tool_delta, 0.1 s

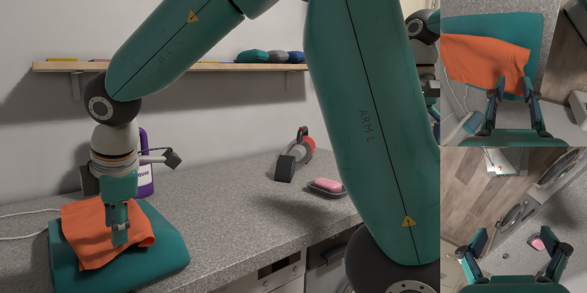R 402 144 618, 0 100 0, -98 0 22, 96. L -181 240 454, -18 94 29, 49 34 -80, 34. Camera 356, -1 22 97, 100 2 0

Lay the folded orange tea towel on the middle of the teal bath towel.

R500500500 L496481475499500512500
